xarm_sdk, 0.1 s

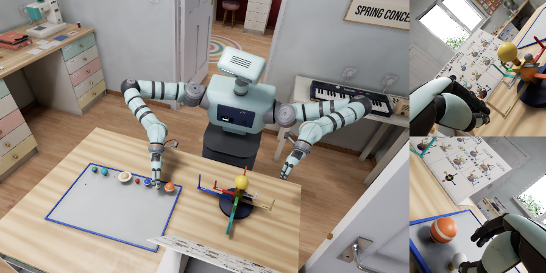R 580 -228 57, 33 9 -94, 91 25 34, 34, tips 13 16 105, 20 63 106, 5 63 105. L 468 255 152, 33 -10 -94, -90 28 -34, 0, tips 13 -35 104, 20 -42 105, 5 -41 105. Base. Camera 1153 86 888, -72 -17 -67, -28 96 7
right.set_servo_cartesian([580.5, -227.7, 56.9, 160.2, -0.1, 105.7])
right.set_gripper_position(362)
right.move_thumb(13.0, 15.9, 104.6)
right.move_index(19.8, 62.5, 105.8)
right.move_middle(5.3, 63.2, 105.3)
left.set_servo_cartesian([468.2, 254.9, 152.2, -159.8, -0.1, -107.5])
left.set_gripper_position(0)
left.move_thumb(12.7, -34.8, 104.5)
left.move_index(19.6, -41.7, 105.2)
left.move_middle(5.3, -41.0, 105.0)
base.move(0.0, 0.0, 0.0)

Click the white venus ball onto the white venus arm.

right.set_servo_cartesian([580.4, -228.4, 43.3, 160.2, -0.1, 105.6])
right.set_gripper_position(361)
right.move_thumb(13.1, 15.7, 104.6)
left.set_servo_cartesian([468.5, 254.8, 152.1, -159.9, -0.1, -107.5])
left.set_gripper_position(3)
left.move_thumb(12.8, -38.1, 103.5)
left.move_index(19.0, -39.7, 104.4)
left.move_middle(5.1, -39.5, 104.2)
base.move(0.0, 0.1, 0.0)
